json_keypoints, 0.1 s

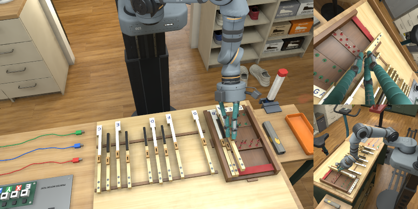R 600 273 122, 59 -3 -81, 81 3 59, 15. Camera 1039 -20 893, -64 3 -77, 13 99 -7
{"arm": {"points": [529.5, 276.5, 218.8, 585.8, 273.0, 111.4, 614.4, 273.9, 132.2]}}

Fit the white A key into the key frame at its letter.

{"arm": {"points": [529.5, 276.5, 213.7, 587.5, 273.1, 107.6, 613.0, 273.9, 126.1]}}
